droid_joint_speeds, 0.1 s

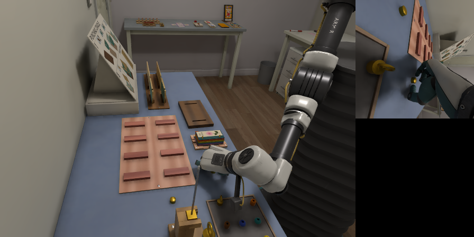R joints 26 -1 40 -44 -93 75, 387 -341 762, -58 -13 -81, 22 -98 0, 15, tips 17 26 107, 17 68 107, 6 44 74, -10 41 66, -21 39 59. Torso joints 435. Base. Camera 892 -176 1310, -70 -44 -57, -56 82 5

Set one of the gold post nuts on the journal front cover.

[-0.04, 0.00, 0.14, 0.00, -0.07, -0.07, 0.85, 0.000, 0.000, 0.000, 0.000, 0.000, 0.000, 0.000, 0.000, 0.000, 0.000, 0.000, 0.000, 0.000, 0.000, 0.000, 0.000, 0.000, 0.000, 0.00]
